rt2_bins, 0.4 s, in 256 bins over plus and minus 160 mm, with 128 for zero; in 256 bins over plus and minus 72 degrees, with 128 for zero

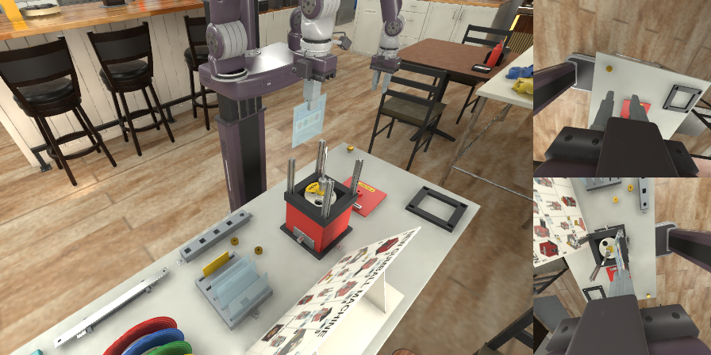R 422 -207 455, 0 -1 -100, -100 2 0, 2. L 353 313 321, 0 0 -100, 100 5 0, 30. Base. Camera 835 -742 772, -57 52 -64, 69 73 -2

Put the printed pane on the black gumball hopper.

0 125 135 112 128 128 128 255 129 128 128 128 128 128 174 128 128 128
